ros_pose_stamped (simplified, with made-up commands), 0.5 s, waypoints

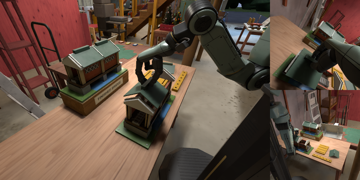R 45 448 239, -3 2 -100, 45 89 0, 11, tips 19 39 148, 30 69 149, 8 70 149, -13 51 68. Base. Camera -385 478 508, 81 4 -59, 6 -100 2
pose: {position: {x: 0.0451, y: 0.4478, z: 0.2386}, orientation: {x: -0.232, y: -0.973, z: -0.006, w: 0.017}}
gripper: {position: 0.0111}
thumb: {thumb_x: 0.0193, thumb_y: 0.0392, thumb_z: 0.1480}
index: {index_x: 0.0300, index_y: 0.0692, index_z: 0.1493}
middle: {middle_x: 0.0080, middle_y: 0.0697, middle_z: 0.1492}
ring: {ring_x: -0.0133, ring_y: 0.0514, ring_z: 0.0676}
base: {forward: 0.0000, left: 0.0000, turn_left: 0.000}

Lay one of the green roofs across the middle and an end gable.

pose: {position: {x: 0.0458, y: 0.4489, z: 0.2270}, orientation: {x: -0.245, y: -0.969, z: -0.011, w: 0.018}}
gripper: {position: 0.0000}
thumb: {thumb_x: 0.0206, thumb_y: 0.0531, thumb_z: 0.1437}
index: {index_x: 0.0289, index_y: 0.0622, index_z: 0.1467}
middle: {middle_x: 0.0075, middle_y: 0.0637, middle_z: 0.1469}
ring: {ring_x: -0.0133, ring_y: 0.0510, ring_z: 0.0678}
base: {forward: 0.0001, left: 0.0000, turn_left: -0.001}
